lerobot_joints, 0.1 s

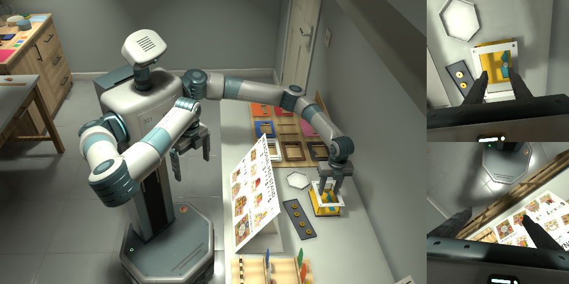R joints 113 22 -82 132 -64 88 -69, 359 -45 336, 0 0 -100, 0 100 0, 128. L joints 76 46 -78 75 80 -89 -17, 700 402 93, 0 0 -100, 69 72 0, 51. Torso joints 738. Base. Camera 1036 -586 1227, -54 52 -67, 71 71 -3
{"right_j1.pos": 112.7, "right_j2.pos": 22.2, "right_j3.pos": -82.3, "right_j4.pos": 131.9, "right_j5.pos": -63.6, "right_j6.pos": 87.8, "right_j7.pos": -69.3, "right_grip.pos": 100, "left_j1.pos": 76.2, "left_j2.pos": 46.3, "left_j3.pos": -77.8, "left_j4.pos": 74.7, "left_j5.pos": 80.0, "left_j6.pos": -89.5, "left_j7.pos": -16.5, "left_grip.pos": 40, "t1.pos": 738.0, "forward.pos": 0.0, "left.pos": 0.0, "turn_left.pos": 0.0}

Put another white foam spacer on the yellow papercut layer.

{"right_j1.pos": 112.7, "right_j2.pos": 22.2, "right_j3.pos": -82.3, "right_j4.pos": 131.9, "right_j5.pos": -63.6, "right_j6.pos": 87.8, "right_j7.pos": -69.3, "right_grip.pos": 100, "left_j1.pos": 75.9, "left_j2.pos": 47.0, "left_j3.pos": -77.7, "left_j4.pos": 75.3, "left_j5.pos": 80.1, "left_j6.pos": -89.4, "left_j7.pos": -16.6, "left_grip.pos": 42, "t1.pos": 738.0, "forward.pos": 0.0, "left.pos": 0.0, "turn_left.pos": 0.0}
